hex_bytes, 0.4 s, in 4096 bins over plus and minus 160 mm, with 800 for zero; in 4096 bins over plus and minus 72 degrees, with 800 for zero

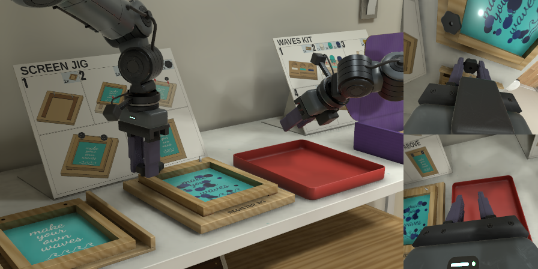R 206 327 1241, -47 62 63, 80 0 60, 34. L -117 371 1063, -1 100 0, 72 1 -69, 34. Base. Camera 450, 0 27 96, 100 1 0

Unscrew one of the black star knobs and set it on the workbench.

800800800800800800A2C69C845A1A7F48008EEFD6800800800
